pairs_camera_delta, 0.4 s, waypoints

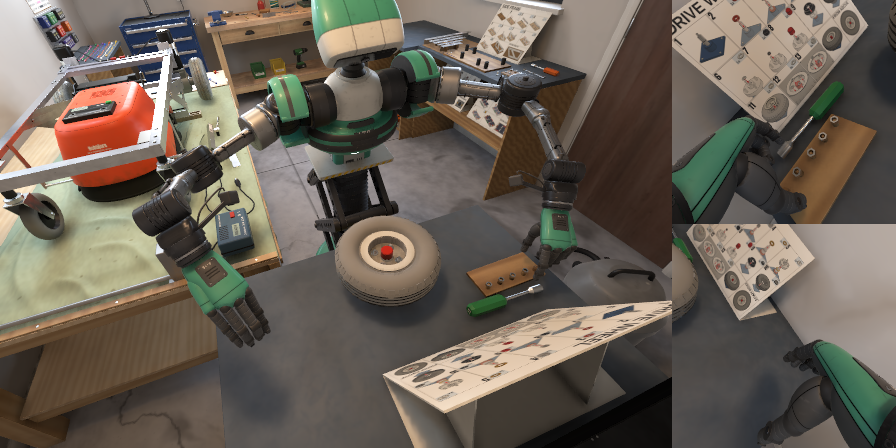R -167 160 571, 7 73 68, 73 43 -53, 95, tips 15 -8 124, 21 102 126, 4 102 125, -12 103 122, -27 100 104. L 479 91 771, -6 73 68, 12 -67 74, 50, tips 15 -3 125, 15 -92 125, 6 -43 74, -10 -40 66, -21 -39 60. Base. Camera 690, -7 -72 -69

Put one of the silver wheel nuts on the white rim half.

R: position x=+0 y=+0 z=+0 grip=+1 thumb thumb_x=+0 thumb_y=-1 thumb_z=+0 index index_x=+0 index_y=+1 index_z=-1 middle middle_x=+0 middle_y=+0 middle_z=+0 little little_x=+0 little_y=+1 little_z=-1 | L: position x=+2 y=+4 z=+5 rotation rx=-0.7 ry=-3.1 rz=+3.3 grip=-24 thumb thumb_x=+0 thumb_y=-16 thumb_z=+0 index index_x=+0 index_y=+20 index_z=+0 middle middle_x=+0 middle_y=+0 middle_z=+0 ring ring_x=+0 ring_y=+0 ring_z=+0 little little_x=-1 little_y=+0 little_z=-1 | base forward=+0 left=+0 turn_left=+0.0
